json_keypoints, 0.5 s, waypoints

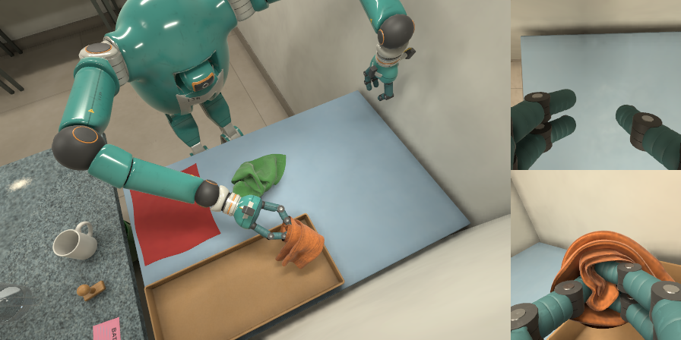R 723 -88 150, 84 51 -20, 48 -86 -19, 0, tips 0 -7 146, 12 7 148, -12 8 147. L 568 402 198, 0 25 -97, 95 -29 -7, 31, tips 0 24 145, 12 -23 147, -12 -23 146. Base. Camera 826 -230 833, -39 23 -89, 60 80 -5
{"right": {"points": [622.7, -149.7, 174.2, 718.2, -79.8, 151.8, 727.7, -97.0, 148.0], "thumb": [0.0, -6.9, 145.8], "index": [11.5, 7.3, 148.2], "middle": [-11.5, 8.3, 146.7]}, "left": {"points": [568.0, 371.7, 314.7, 592.2, 394.4, 196.6, 543.9, 408.9, 200.3], "thumb": [0.0, 24.4, 145.4], "index": [11.5, -23.4, 146.6], "middle": [-11.5, -23.2, 146.3]}, "base": [0.0, 0.0, 0.000]}

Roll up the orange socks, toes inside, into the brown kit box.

{"right": {"points": [658.2, -159.0, 122.8, 752.9, -91.9, 90.5, 762.0, -109.4, 87.2], "thumb": [0.0, 12.2, 135.7], "index": [11.5, -10.6, 139.8], "middle": [-11.5, -5.2, 140.5]}, "left": {"points": [568.1, 372.0, 314.5, 592.3, 394.6, 196.4, 543.9, 409.2, 200.2], "thumb": [0.0, 24.6, 145.3], "middle": [-11.5, -23.9, 145.9]}, "base": [0.1, 0.2, 0.000]}
